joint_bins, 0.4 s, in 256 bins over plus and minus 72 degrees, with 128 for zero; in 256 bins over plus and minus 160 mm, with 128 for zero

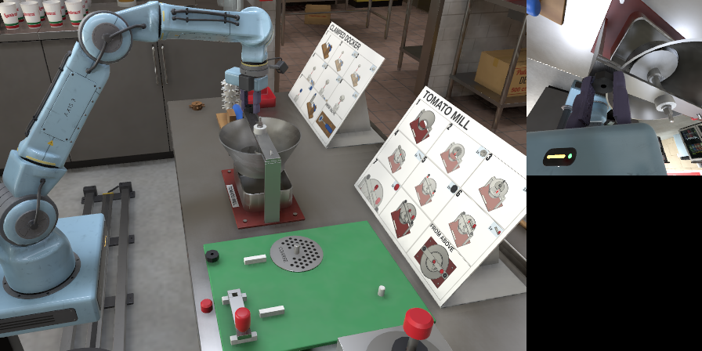R joints -30 32 -23 70 -18 97 117, 599 164 193, 0 0 -100, 67 -74 0, 25. Torso joints 444. Base. Camera 381 -883 660, 19 83 -53, 98 -22 0

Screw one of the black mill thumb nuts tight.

124 128 121 129 132 128 155 125 128 128 128 128
